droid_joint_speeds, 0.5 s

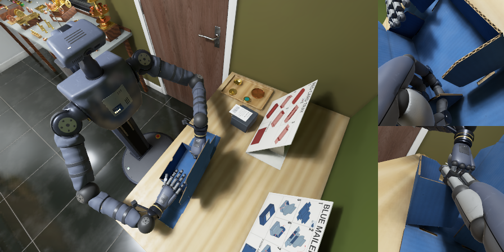R joints 32 32 -33 71 114 -80 -84, 496 -124 18, -12 57 -81, 0 82 57, 30, tips 57 104 74, 27 143 97, 4 154 102, -17 145 97, -40 123 85. L joints 44 37 -55 104 61 -66 -35, 519 100 36, 24 13 -96, -16 98 10, 0, tips 18 -37 107, 20 -50 107, 7 -45 63, -10 -43 56, -22 -42 51. Torso joints 660. Base. Camera 778 -205 969, -39 37 -84, 79 60 -9

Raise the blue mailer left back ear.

[0.16, -0.15, -0.06, -0.37, -0.02, -0.15, -0.10, 0.69, 0.000, 0.000, 0.000, 0.000, 0.000, 0.000, 0.000, 0.000, 0.000, 0.000, 0.000, 0.000, 0.000, 0.000, 0.000, 0.00, 0.00, 0.00, 0.00, 0.00, 0.00, 0.00, 1.00, 0.000, 0.000, 0.000, 0.000, 0.000, 0.000, 0.000, 0.000, 0.000, 0.000, 0.000, 0.000, 0.000, 0.000, 0.000, 0.000, 0.000, 0.000, 0.000]
